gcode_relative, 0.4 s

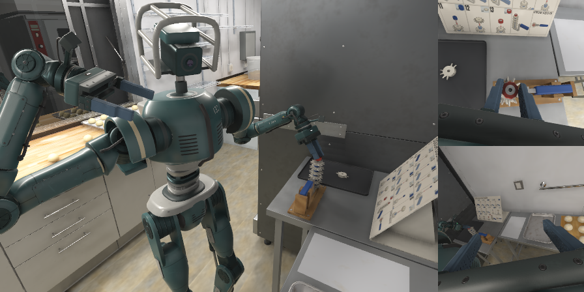R 230 -243 553, 67 65 -37, 67 -74 -9, 110. L 280 487 179, 60 -1 -80, -2 -100 0, 28. Base. Camera 721 -463 677, -68 60 -41, 68 73 -5

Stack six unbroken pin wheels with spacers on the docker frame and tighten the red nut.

T2 G91 G1 X0.0 Y0.0 Z0.0 A0.0 B0.0 C0.0 S39.6
